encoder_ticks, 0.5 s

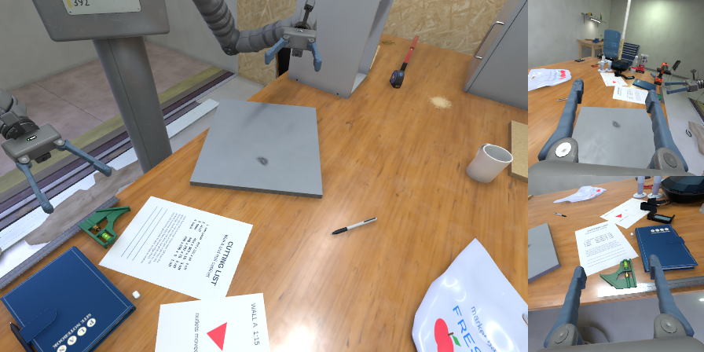R joints 44 62 -84 128 162 41 59, 499 -132 111, 72 51 -47, 59 -81 3, 124. L joints -28 22 58 122 -90 83 -83, 359 446 281, 84 -55 -7, -55 -84 -1, 124. Camera 1017 91 600, -63 28 -73, 36 93 5
2553,2749,1096,3499,3895,2510,2719,124,1731,2299,2705,3436,1029,2990,1102,124

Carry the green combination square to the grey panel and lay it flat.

2753,2715,885,3481,3916,2541,2801,124,1731,2299,2705,3435,1029,2990,1102,124
